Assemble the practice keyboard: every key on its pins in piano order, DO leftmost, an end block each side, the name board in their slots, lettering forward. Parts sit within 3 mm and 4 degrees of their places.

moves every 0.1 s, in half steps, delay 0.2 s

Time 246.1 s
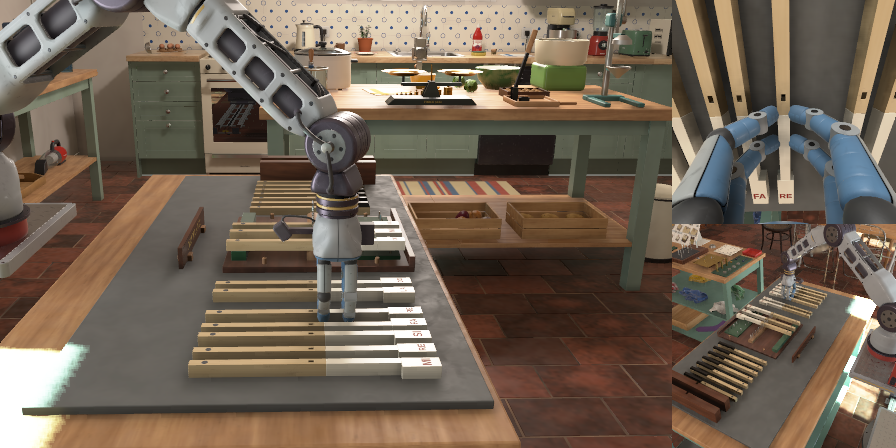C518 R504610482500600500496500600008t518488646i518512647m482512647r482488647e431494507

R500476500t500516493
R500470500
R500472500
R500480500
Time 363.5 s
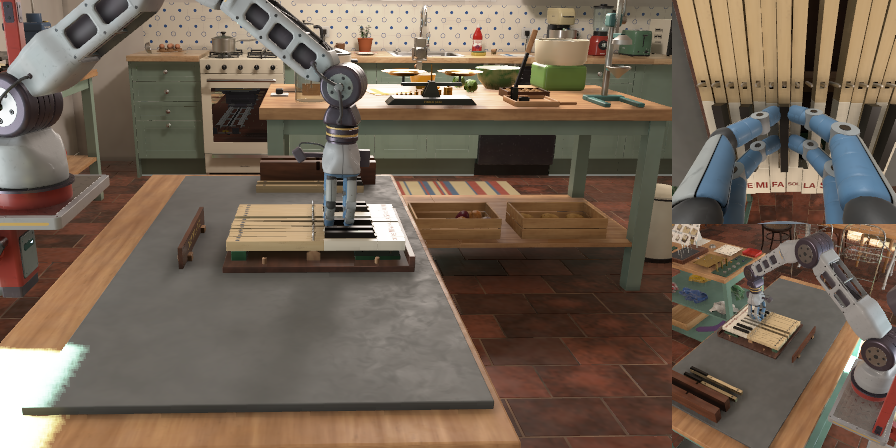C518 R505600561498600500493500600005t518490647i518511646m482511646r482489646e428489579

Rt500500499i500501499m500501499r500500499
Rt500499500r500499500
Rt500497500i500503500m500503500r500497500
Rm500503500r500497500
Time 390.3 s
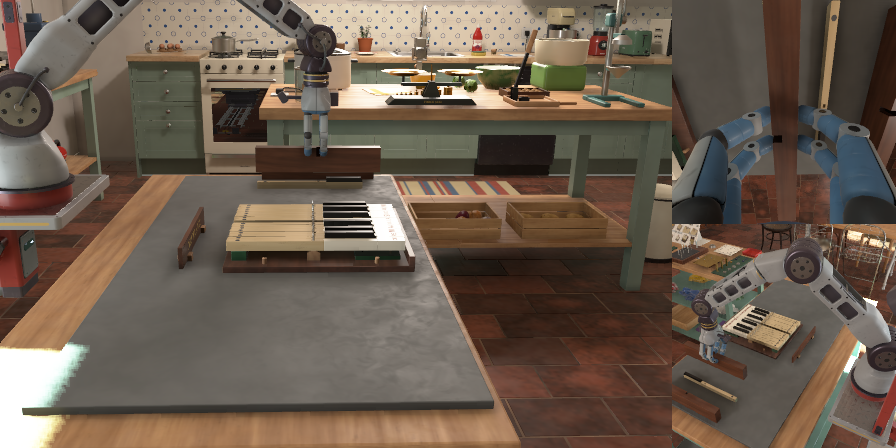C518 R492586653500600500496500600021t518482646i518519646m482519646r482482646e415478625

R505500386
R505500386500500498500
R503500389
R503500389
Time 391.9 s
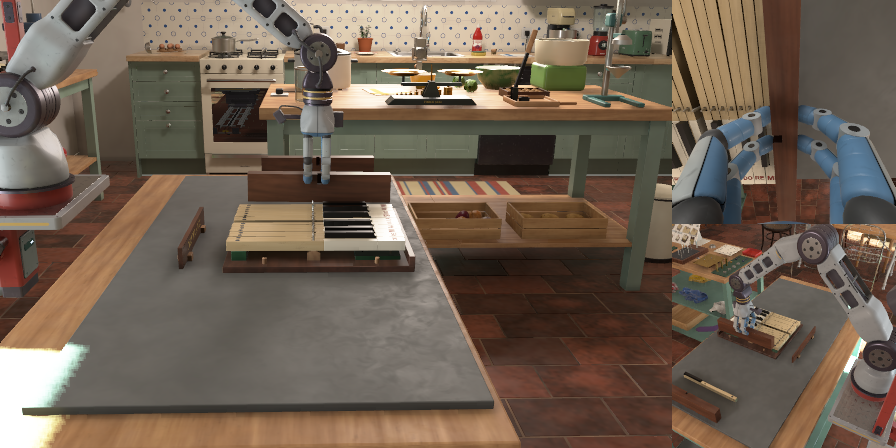C518 R494590601499600499497501600021t518482646i518519646m482519646r482482646e416474599

R500520498
R499512496
R499508496
R500506498
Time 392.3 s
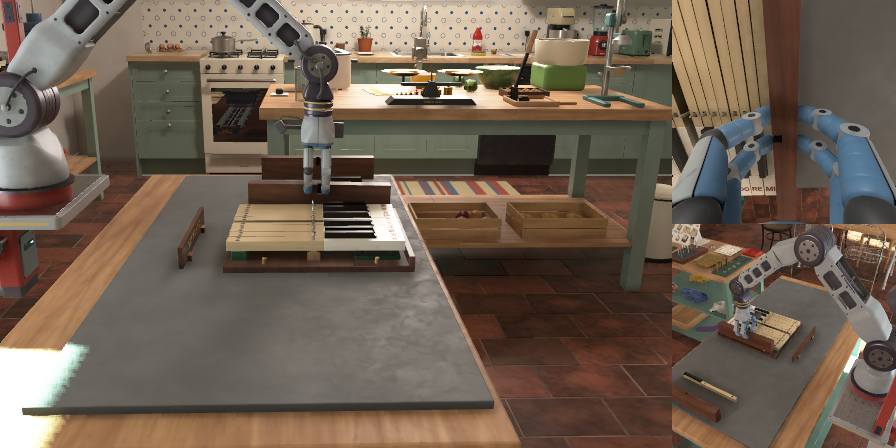C518 R494595601499600499497501600021t518482646i518519646m482519646r482482646e419476599

R500506500
R500506500
R500508500
R500510498
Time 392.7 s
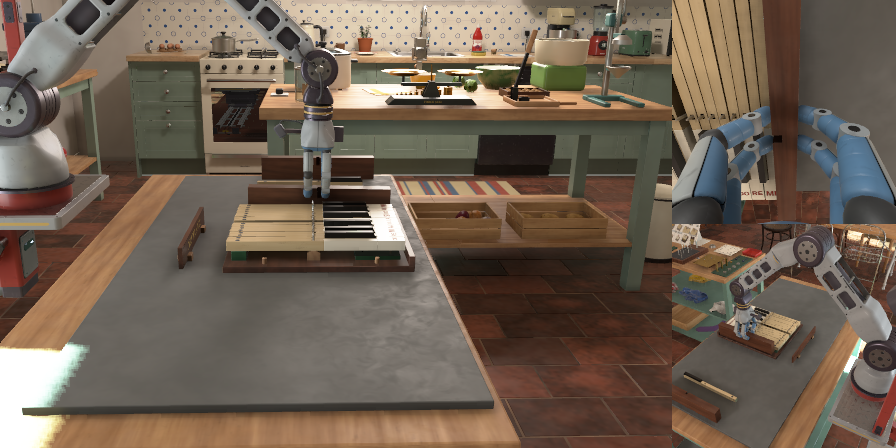C518 R494597601499600499497501600021t518482646i518519646m482519646r482482646e420477599

R500510500
R500506500
hold
hold
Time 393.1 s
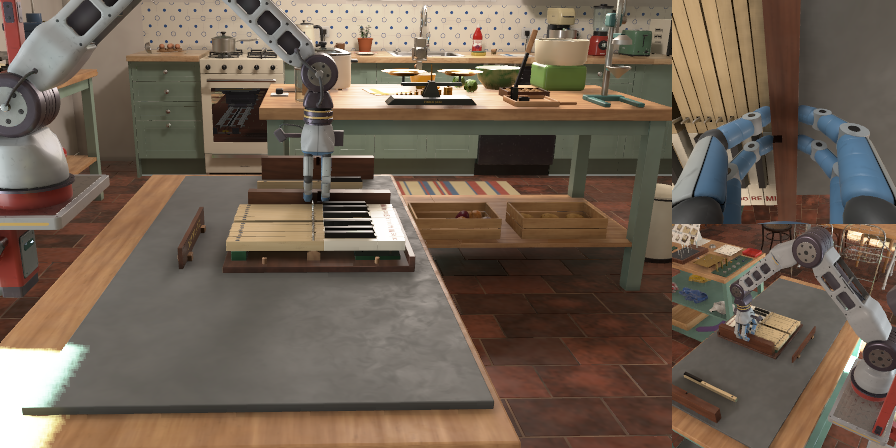C518 R494599600499600499496501600021t518482646i518519646m482519646r482482646e421478599

R500500500t500509497i500486496m500487496r500514495
Rt500500499i500499500m500499500r500501500
Rt500499500i500501500m500501500r500499500
hold
Rt500499500
Ri500501500m500501500r500499500
Rt500499500
Rm500501500r500499500
hold
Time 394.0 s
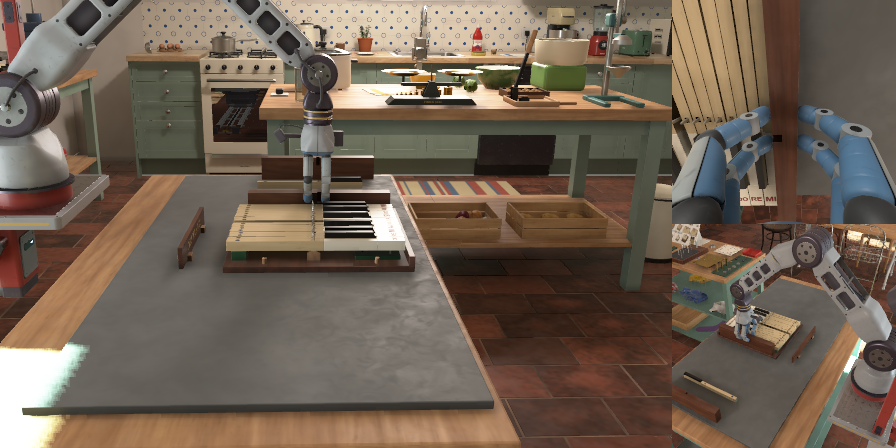C518 R494599600499600499497501600027t518479646i518522647m482522646r482480646e421478599

Rt500499500r500498500
Rt500498500r500498500
Ri500501500r500498500
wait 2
R500472502t500503500i500496500m500497500r500503500
R502448512t500504500i500495500m500496500r500504500
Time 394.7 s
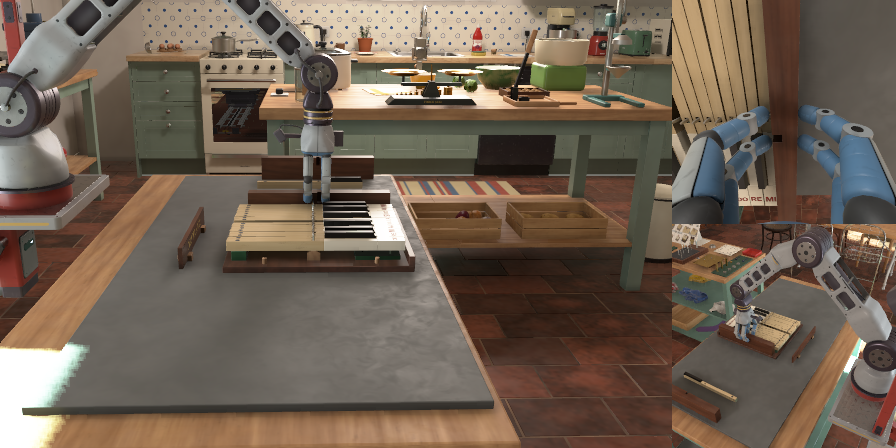C518 R494599600499600499497501600030t518477646i518523647m482523646r482478646e421478599

R508454547i500495500m500496500r500504500
R514484585t500504500i500496500m500496500r500504500
R517498609t500501500i500497499m500497499r500503499
R515500613t500507497i500488495m500489496r500512496
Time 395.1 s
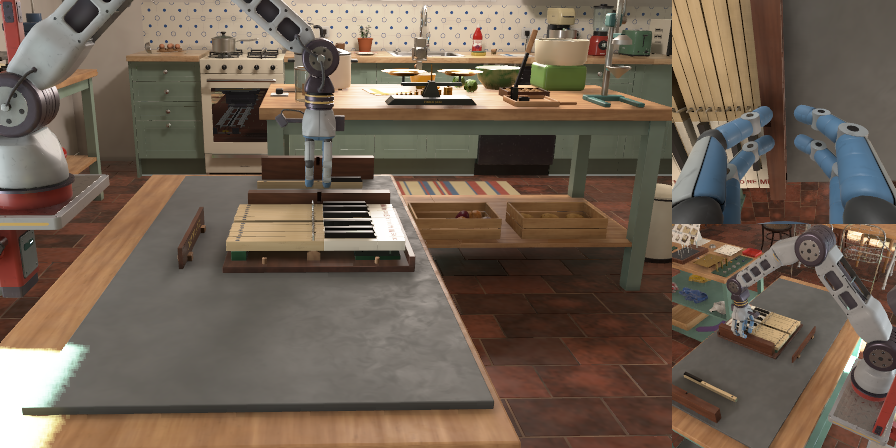C518 R495591607499600499497501600021t518481646i518518647m482519646r482481646e418475601

R515502613502502498500t500501500i500499500m500499500r500501500
R515504611t500504499i500494499m500495499r500505499
R517504611t500497502i500505502m500504502r500496502
R517504613t500500501i500499500m500499500r500501500
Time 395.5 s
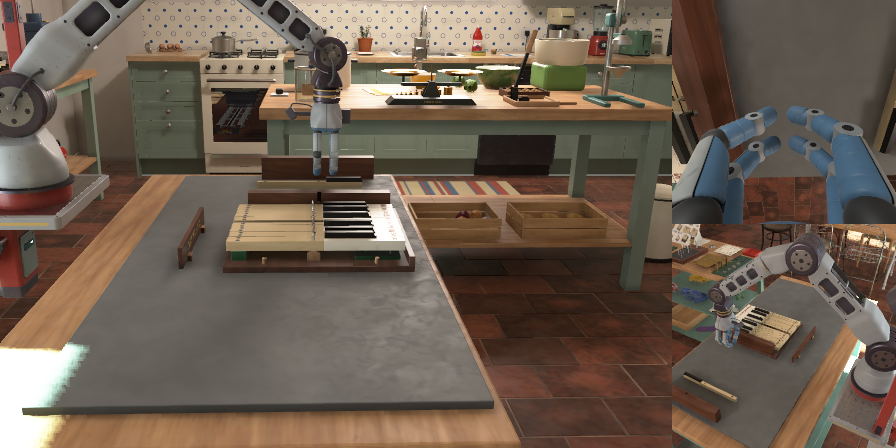C518 R499591630499600499497501600011t518485645i518512645m482513645r482487645e420479612

R517502613t500498502i500504502m500503502r500496502
R515504611i500503501
R517512607t500499500
R516520601r500499500
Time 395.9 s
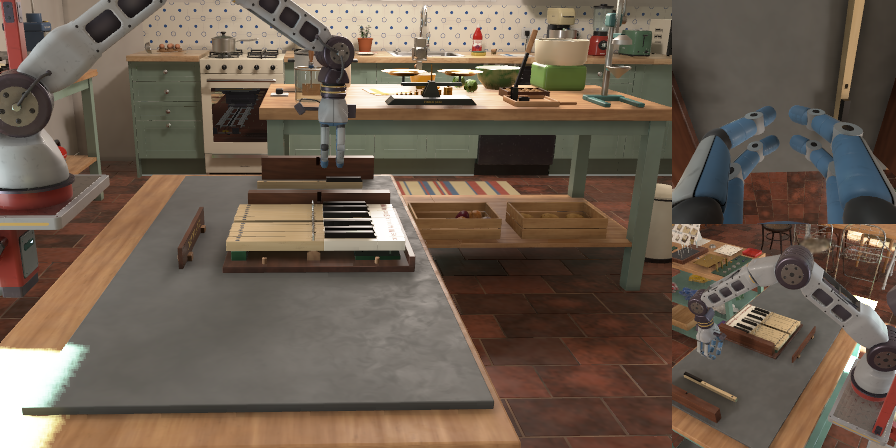C518 R503592653500600500497500600013t518484647i518514646m482515646r482486646e423486624

R511526583
R508524559
R504514530502502498500
hold
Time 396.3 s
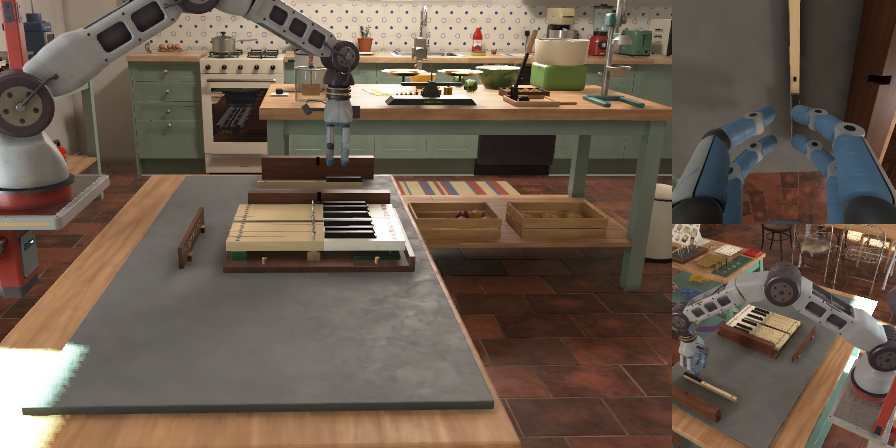C518 R506596672499600500497500600016t518484647i518516646m482516647r482484647e427496635

R500498500
hold
R500504500
R500518500500498500500
